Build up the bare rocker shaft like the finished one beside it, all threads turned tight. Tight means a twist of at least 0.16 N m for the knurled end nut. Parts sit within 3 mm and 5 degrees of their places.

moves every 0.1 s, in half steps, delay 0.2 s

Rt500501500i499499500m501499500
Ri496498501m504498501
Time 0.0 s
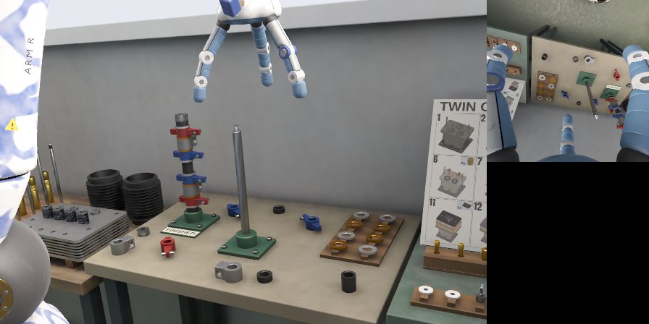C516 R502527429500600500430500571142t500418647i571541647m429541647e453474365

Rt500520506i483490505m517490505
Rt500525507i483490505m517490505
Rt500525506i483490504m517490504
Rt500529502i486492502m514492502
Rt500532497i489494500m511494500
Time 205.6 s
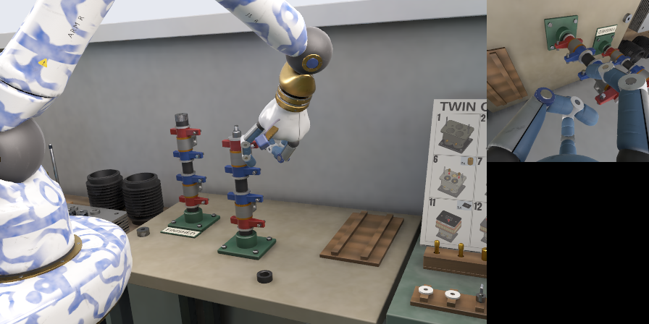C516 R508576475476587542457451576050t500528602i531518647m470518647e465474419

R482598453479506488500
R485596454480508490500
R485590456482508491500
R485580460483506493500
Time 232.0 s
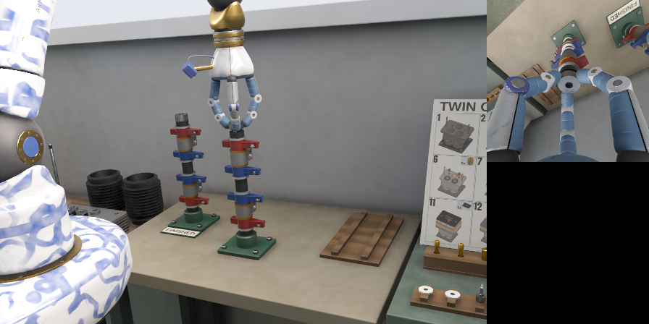C516 R492554495500600500522501598023t500482646i518510646m483509646e430465452

R501500502501612497500
R501500502501614497500
R504500503501612497500
R504500503499612498500
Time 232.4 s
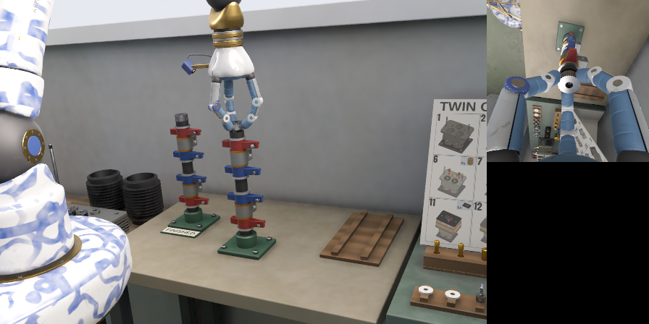C516 R492554495500600500586500550023t500482646i518510646m483509646e426466456

R503498501499612498500e483512526
R504498500501612497500
R504498500501612497500
R504498500501612497500m531485478
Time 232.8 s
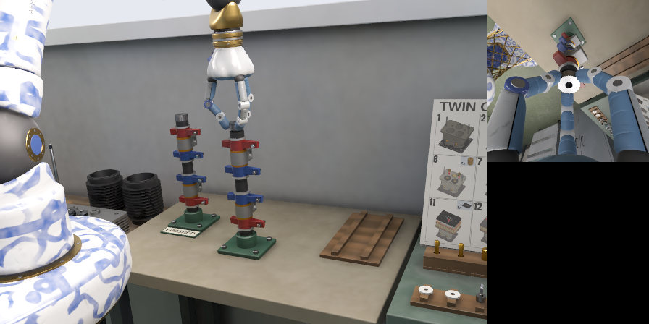C516 R492554496499600499596500471023t500482646i518510646m483509646e423468461

R504498500499614498500e479520535
R505498497499614498500
R505498497499614498500
R505498496499612498500
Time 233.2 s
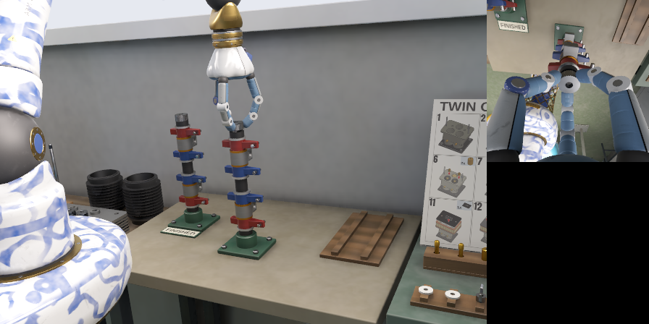C516 R492554496499600500544500410023t500482646i518510646m483509646e419472467

R505498496499612498500e481530538
R505498496499614498500
R503498496499614498500m531486478
R502498495499614498500
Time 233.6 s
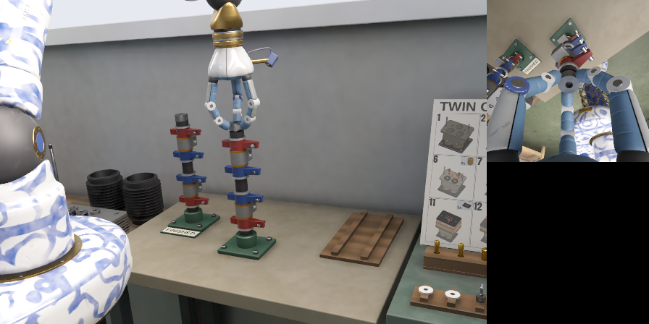C516 R492554496500600500464500407023t500482646i518510646m483509646e415478474

R502498495499612498500
R502496495499602498500e489546541
R502496495500564500500
hold
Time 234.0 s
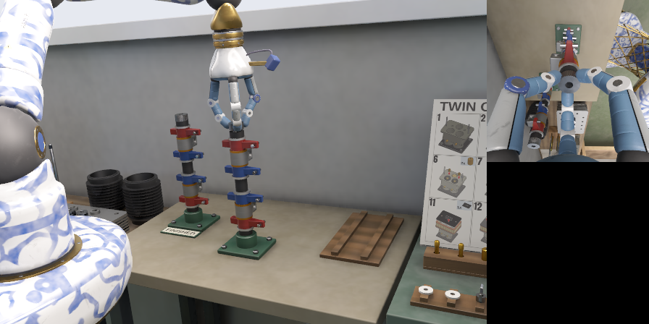C516 R492554496500600500407500462023t500482646i518510646m483509646e412485482

hold
Rt500524486i469482478m530486479
R500496496498498501500t500512494i484491491m516493492
R500496496498496501500t500499500i499500500m500500501
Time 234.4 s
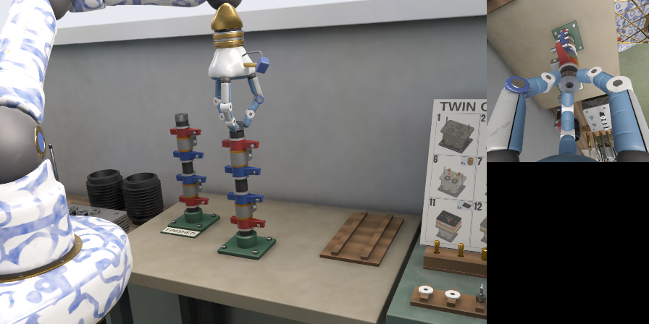C516 R493554496500600500402500480023t500482646i518510646m483509646e412487483

R500498496500494500500i501500500m499500500
R500498496500488500500t500499500i501500500m499501500
R501498497500450500500t500499500i502501500m500501499
R501500497498410501500t500498499i503502500m499502499
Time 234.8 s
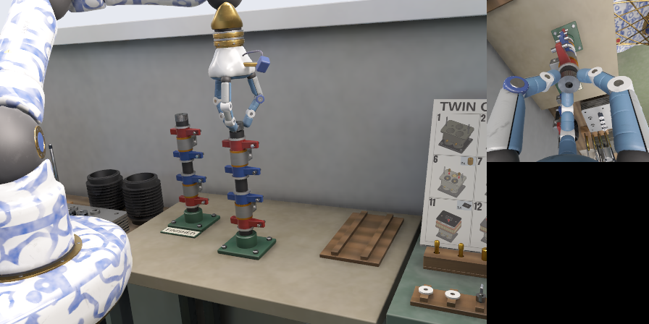C516 R492554496500600500403500477027t500480647i519511647m480510647e412486483

R499500498498390501500t500494499i504502500m497503499e510468471
R500498500501386502500t500494500i502501500m496503500
R500498500501386502500t500496500i501501500
R499500498500386500500m499501501
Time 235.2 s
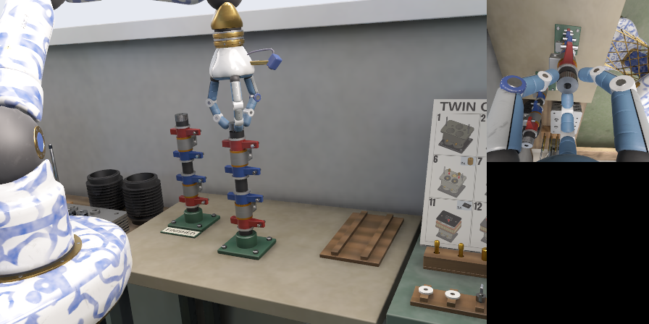C516 R492554496500600499435499424034t500476646i522513647m478512646e415480477

R500500500500386500500m501500500e513472467
R500498500501388502500
R500498500501388502500
R500500500500386500500
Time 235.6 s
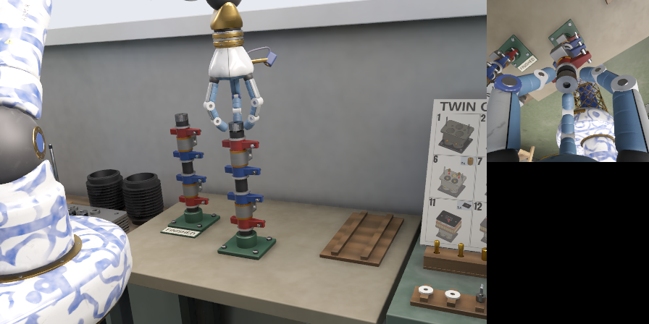C516 R492554496500600500513500401038t500473646i523513647m476514647e418473469

R500500500500386500500
R500500500499388503500e517486474
R500498500499386503500
R500500500501386502500
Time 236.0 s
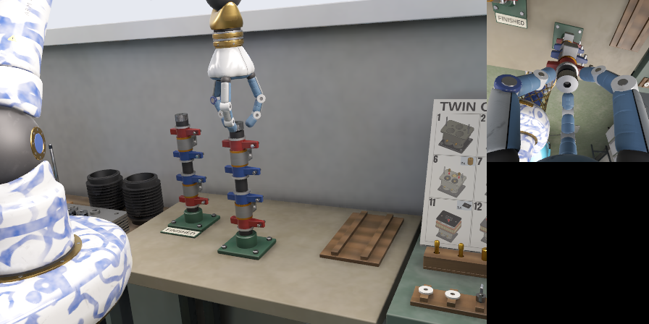C516 R492554496500600500582500443037t500473646i523513647m477514646e422469462

R500498500501386502500
R500500500500386500500
R500500500500386500500e512494483
R500500500501386502500
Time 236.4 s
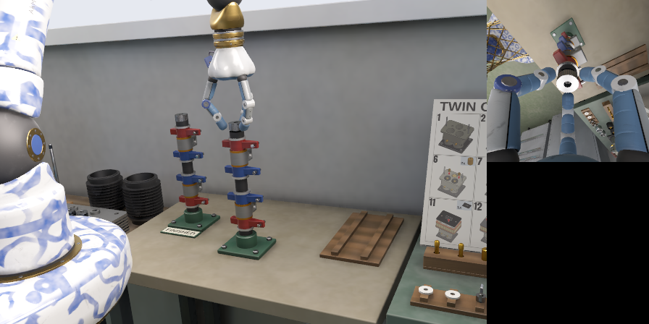C516 R493553496500600500598500522037t500473646i523513647m477514646e426466457

R500500500499386503500
R500500500500388500500
R500498500500388500500
R500498500501386502500
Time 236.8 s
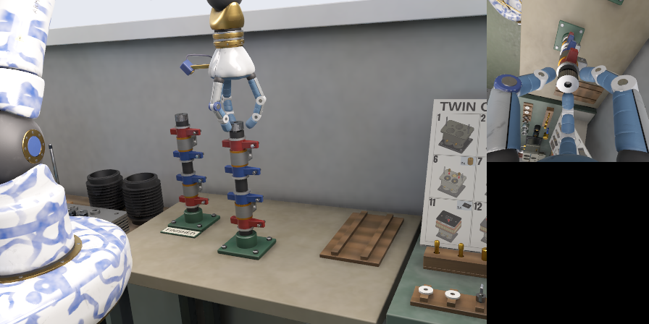C516 R493554496500600500549500587037t500473646i523513647m477514646e429465453

R500500500499386503500
R500500500500396500500e507498492
R500500500500432500500
R500500500500474500500
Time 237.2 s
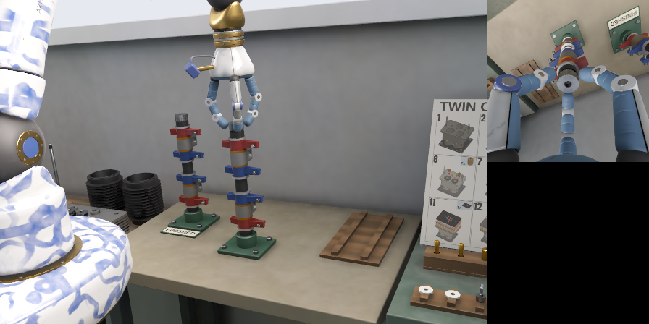C516 R493554496500600500470500595037t500473646i523513647m477514646e431464450

R500500500
hold
Rt500502500i498499500m502499500
R500500500500502500500t500504500i496498500m504498500
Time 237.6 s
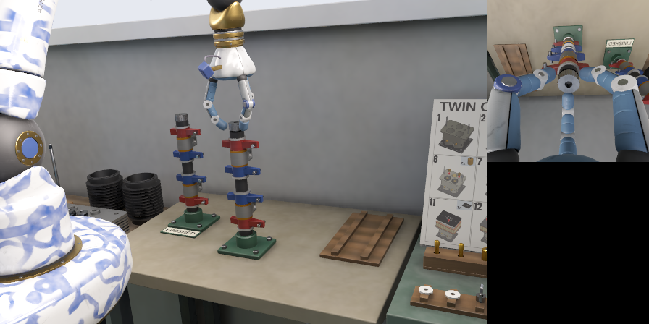C516 R492554496500600500451500587037t500473646i523513647m477514646e431464450

R500500500500504500500
R500500500500506500500t500504500i496497500m504498500
R500500500500506500500t500504500i496497500m504498500
R500500500500504500500t500504500i495497500m504498500
R500500500500506500500t500499500i500500499m504497500
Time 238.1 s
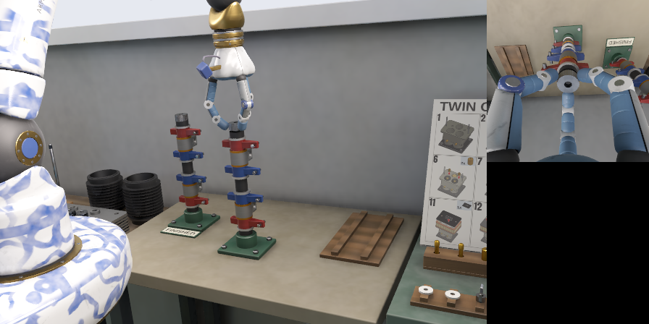C516 R492554496500600500454500589028t500478646i519511647m481511646e431464450

R500500500500514500500t500505498i492496496m506496497
R502502499500528500500t500515493i480489488m518489489
R501502497500562500500t500520490i475486485m522487485
R499500498500594500500t500518491m521487486
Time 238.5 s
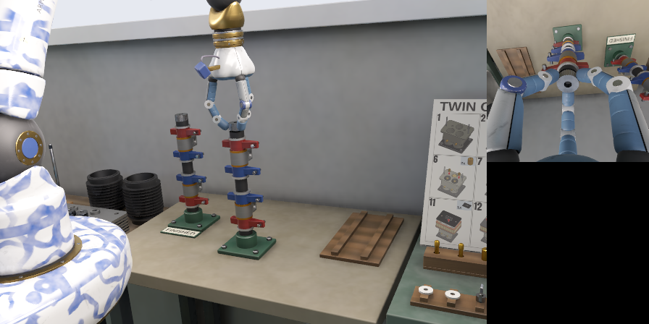C516 R492554496500600500461500592025t500479646i519510647m483510647e431465451

R500498500499610498500t500518491i474486485m522485486
R500498500499612498500t500520489i472485482m524484483
R500498500500614500500t500523487i469484479m527482480e483504519
R500498500500612500500t500524486i468483477m529482478
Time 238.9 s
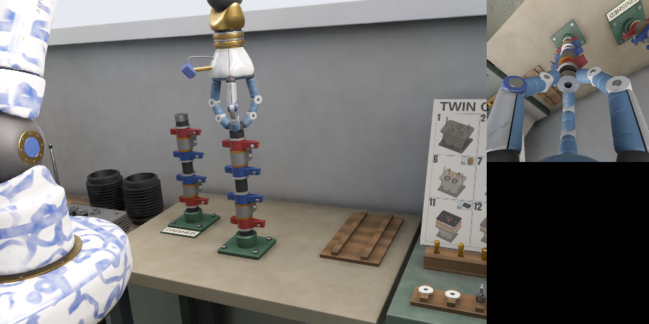C516 R493554496500600499527500596023t500480646i518509646m484510646e429465453

R500498500499612498500
R502498499501612497500i469483478
R502498499501614497500
R502498499499614498500e481512525
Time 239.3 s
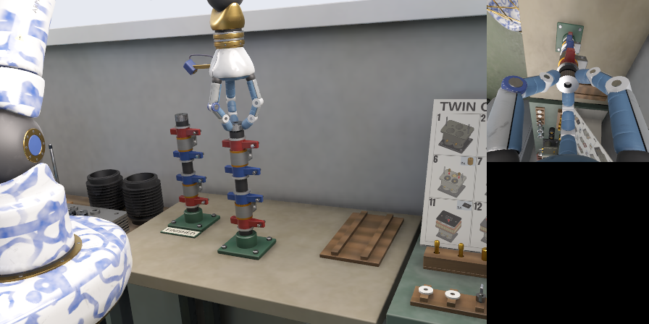C516 R492554496500600500589501546022t500481646i517509646m484510646e426466457

R500498500499612498500
R500498500499614498500
R502498499501612497500
R502496499501612497500e480518532
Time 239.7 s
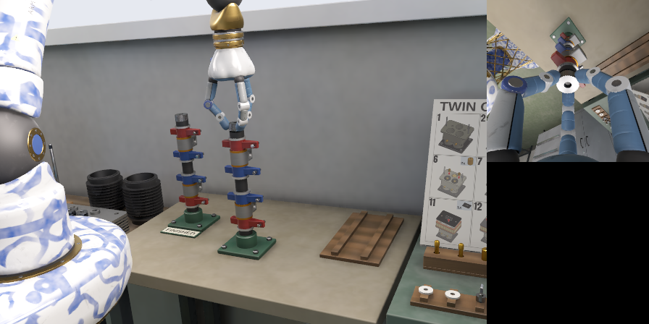C516 R492554496500600500594500466022t500481645i517509646m484510646e422469462

R502496499500614500500
R502498499500612500500
R502496499499612498500
R502496499499614498500
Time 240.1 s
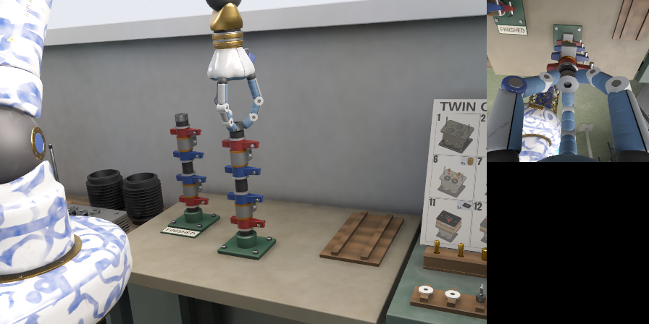C516 R492554496499600500539500408022t500481645i517509646m484510646e418473469

R504496498499612498500e481532538
R504496498499614498500
R504496498499612498500
R504496498499610498500
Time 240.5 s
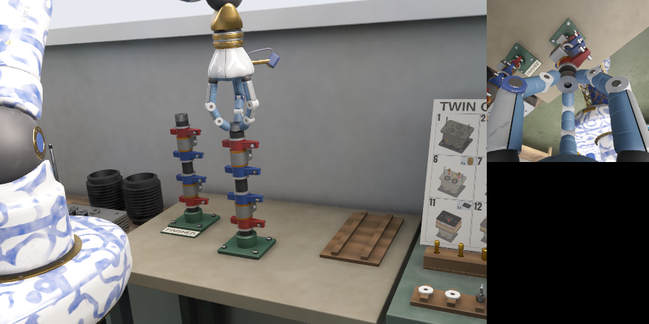C516 R492554496500600500459500409022t500481645i517509646m484510646e415479476

R503496496499592498500
R503496496499574498500
R503496496500564500500e494536529
R503496496500552500500e493568550
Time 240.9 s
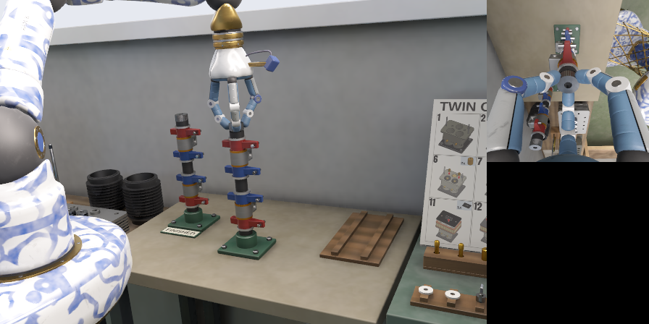C516 R492554496500600500409500459022t500481645i517510646m484510646e412485482

R503496496500528500500e495558540
hold
R503496496500500500500
hold
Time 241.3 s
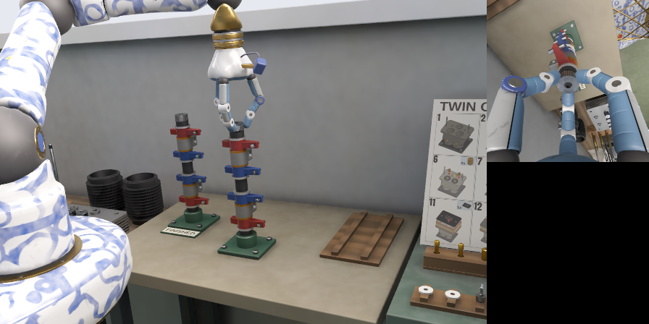C516 R492554496500600500401500488022t500481645i517510646m484510646e411495489

Rt500515493i480489488m519487488
R503496496500496500500t500503499i496498499m503498499
R503496496500494500500t500499500i501500500m499500500
R503496496500494500500t500498500i501500500m499500500
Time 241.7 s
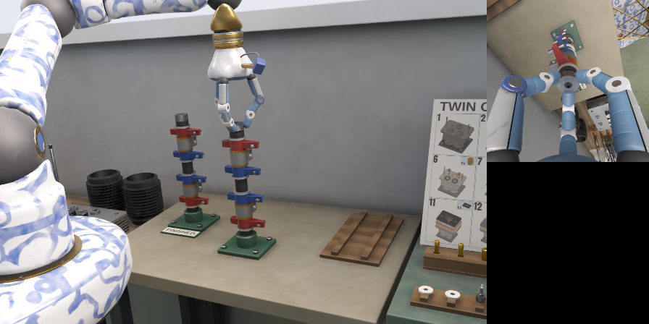C516 R492554496500600500401500487024t500481645i517510646m483511646e411495489

R501498497500480500500i501500499m499500499
R499500498498440501500t500497500i502501499m500500499
R499500498498408501500i503501500m499501499
R502498499501394502500e504466476
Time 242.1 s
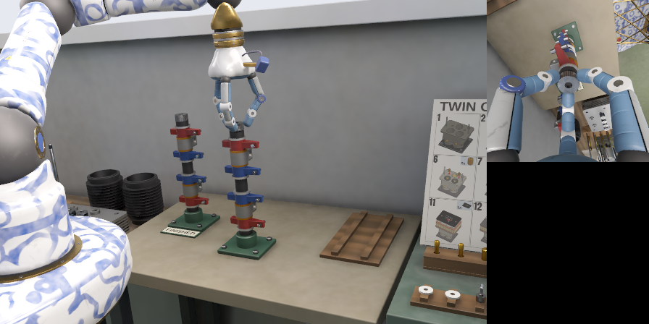C516 R492554496500600500406500467029t500478646i519511646m480512646e412492487

R500500500501394502500
R500500500500392500500
R499500498500392500500
R500498500498394501500t500499500i501501500m499500500
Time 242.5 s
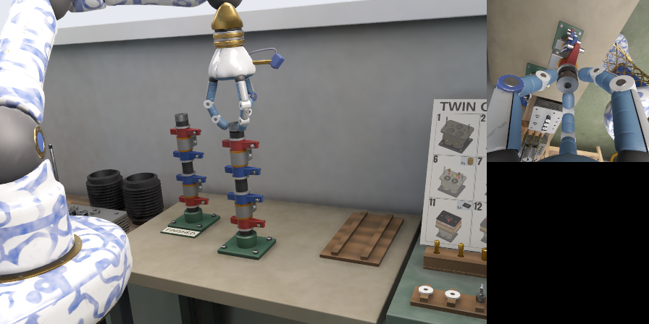C516 R493554496500600500456500410032t500477646i521512647m479513646e413485481

R500498500499394503500t500498501m498500501e512470470
R500498500501394502500i501501500
R500500500501392502500
R500500500500392500500t500499500
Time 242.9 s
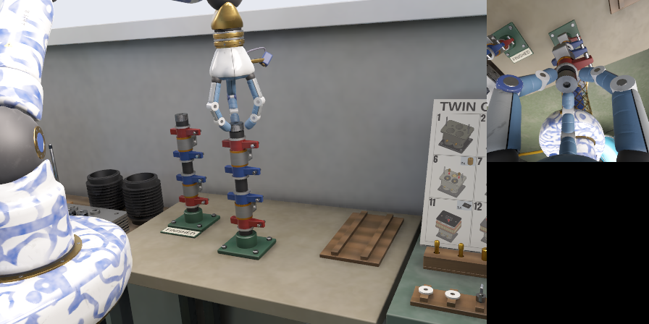C516 R493554496500600500532500405035t500475646i522513647m478513647e415478475

R500500500500392500500e514476469
R500498500501394502500t500499500
R500498500499394503500
R500498500500394500500
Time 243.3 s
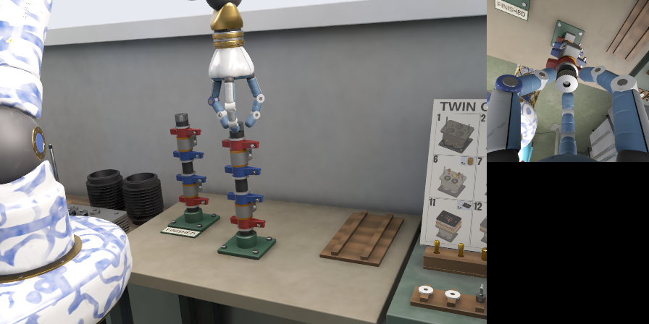C516 R492554496500600500590500456036t500474646i523513647m477513647e419472467

R498500501500394500500
R500500500501394502500e516488479
R502500499499394503500
R500500500499392503500
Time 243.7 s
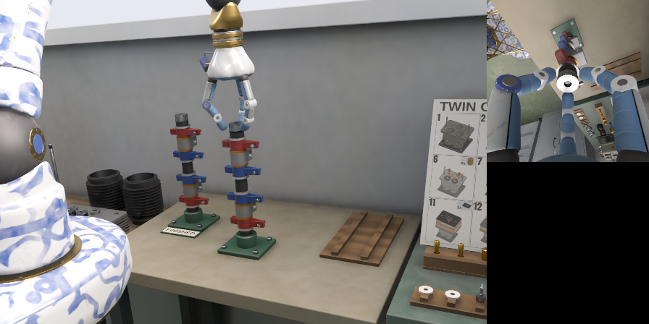C516 R492554496500600500595500531036t500474646i523513647m477513647e423468461

R500500500500392500500
R500498500501392502500
R500500500501394502500e513494485
R500500500500394500500
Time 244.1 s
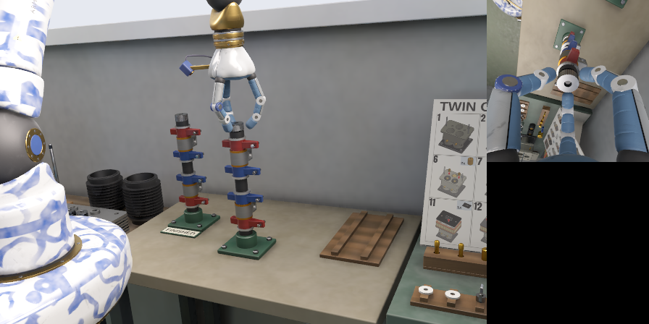C516 R492554496500600500545500589036t500474646i523513647m477513647e427466456

R500500500500394500500
R500498500500394500500
R500500500499410503500
R498500501498450501500
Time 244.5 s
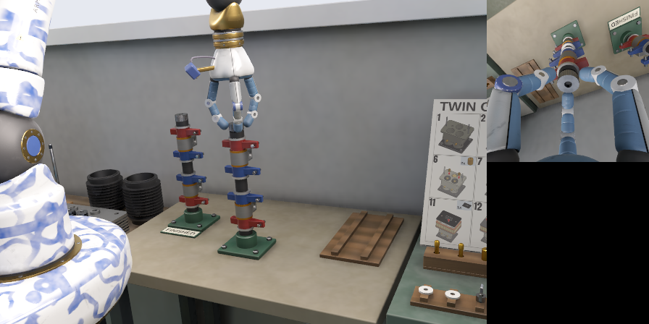C516 R493554496500600500469500595036t500474646i523513647m477513647e429465453

R500500500500484500500
hold
hold
R500500500500502500500t500504500i496498500m505497500
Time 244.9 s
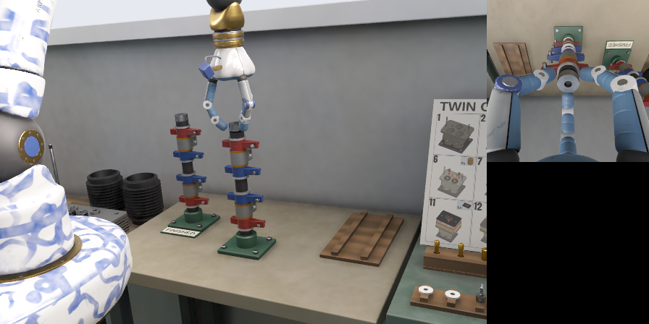C516 R493554496500600500449500586036t500474646i523513647m477513647e430465452

R500500500500504500500t500505500
R500500500500506500500t500505500i495497500m505497500
Rt500505500i495497500m505497500
R500500500500504500500t500505500i499500500m501499500
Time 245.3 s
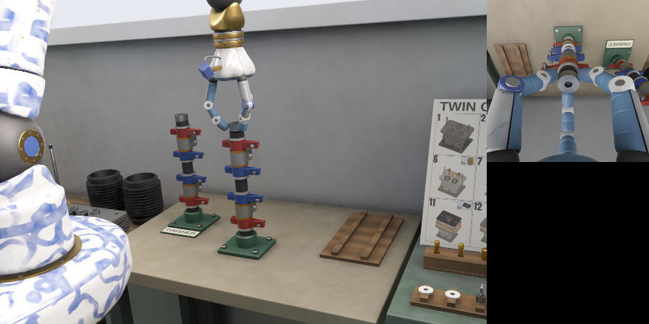C516 R493554496500600500451500587028t500478647i520511647m481511647e430465452

R499502498500506500500t500505498i493496496m508496496
R500502500500516500500t500514493i480489489m520488488
R500502500500530500500t500522487i471483480m529483479
R500500500500562500500t500521488i472484481m528483480e489504514
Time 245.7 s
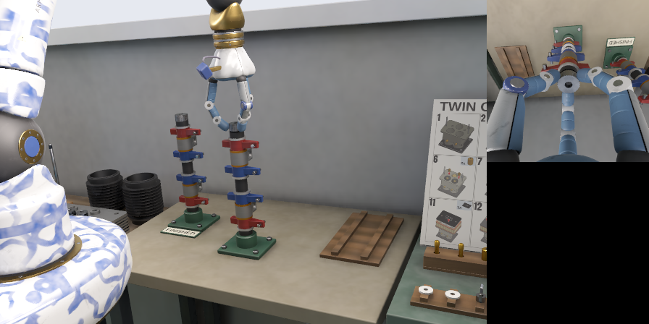C516 R493554496500600500456500590025t500480646i518510646m483510647e430465452

R500500500499592498500t500517491i477487486m523486485
R500498500499608498500t500517491i475487485m524485485
R500498500500612500500t500520489i473485482m527484482
R500498500502614499500t500523487i470484480m530483479
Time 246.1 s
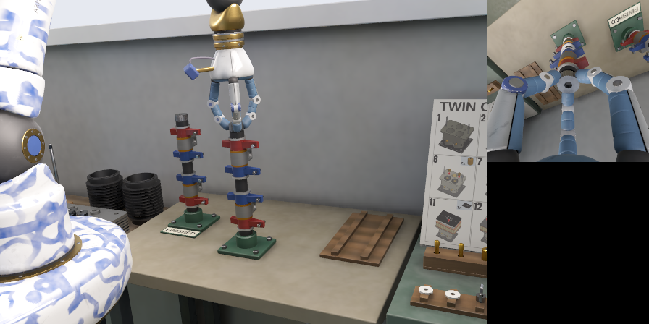C516 R492554496500600500514500599023t500481646i518510646m484509646e427466455

R500498500501612497500t500524486i469483478m531482477e480510523
R500498500499612498500
R500498500499612498500
R502498499499614498500
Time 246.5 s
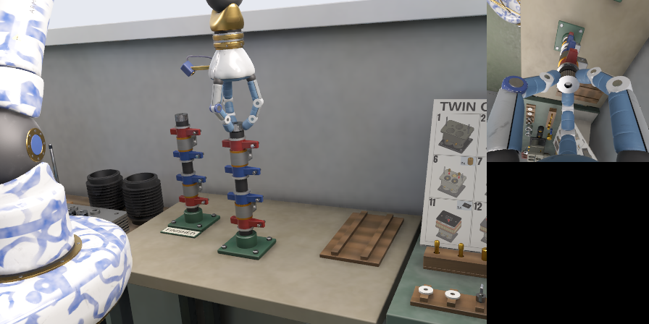C516 R492554496500600500582500557023t500481646i517510646m484509646e424468460

R502498499499614498500e481516529
R502498499501612497500
R502498499501612497500
R502498499502612499500e482524535
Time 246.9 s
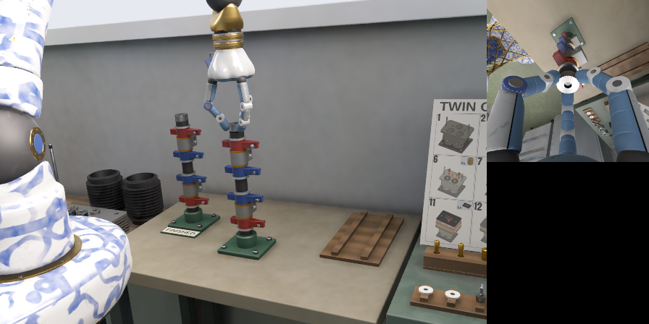C516 R492555496500600500598500478023t500481646i517510646m483509646e420471465

R502496499500612500500
R502496499499614498500
R504498498499614498500
R504496498499612498500e484534536
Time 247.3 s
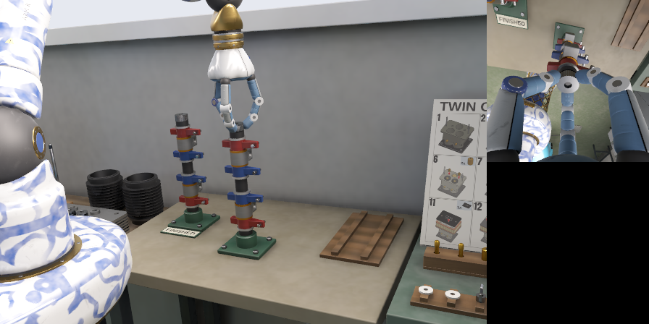C516 R492555496500600500550500414023t500481646i517510646m483509646e416476473

R504496498499614498500
R504496498499612498500
R503496496499612498500e490538534
R503496496499612498500
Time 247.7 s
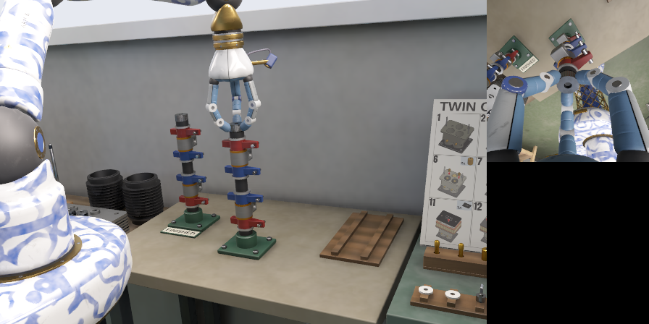C516 R492555496500600500471500404023t500481646i516510646m483509646e413483480

R503496496501614497500i471482479m533484477
R503496496501614497500e494540529
R503496496500606500500
R503496496500568500500
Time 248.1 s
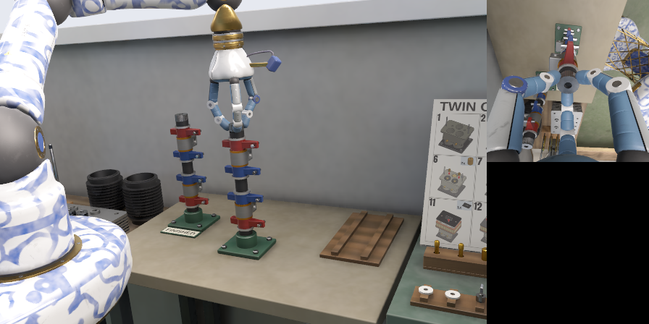C516 R492555496500600500410500456023t500481645i516510646m483509646e411491487

hold
hold
hold
Rt500512494i484490491m518490490
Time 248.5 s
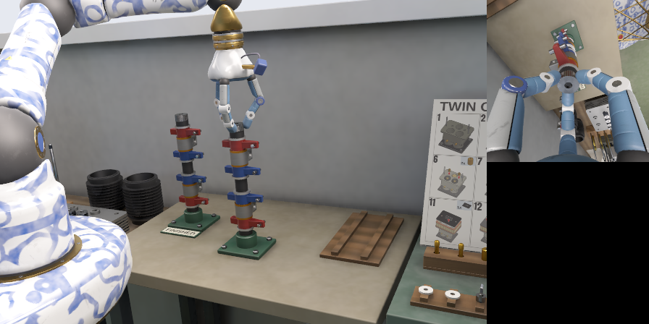C516 R492555496500600500401500485023t500481645i517510646m483510646e411494489

R503496496498496501500t500499500i499500500m501500500
R503496496498494501500i501500500m499500500
R501496497500486500500t500498500i501500500m499501500
R501498497500450500500t500498500i501500499m500501499
R501500497500410500500t500497500i502501499m499501499e502474481
R499500498498390501500t500497500i503501500m498501499
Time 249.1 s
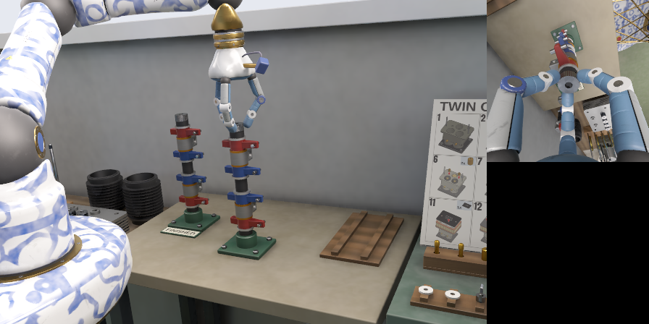C516 R492554496500600500403500476028t500479646i519512647m480511647e412492487

R499500498498388501500t500499500m499501499
R500500500501386502500i502501500
R500500500501386502500t500499500m499501500e511462468
R500498500500388500500t500498500i501501500
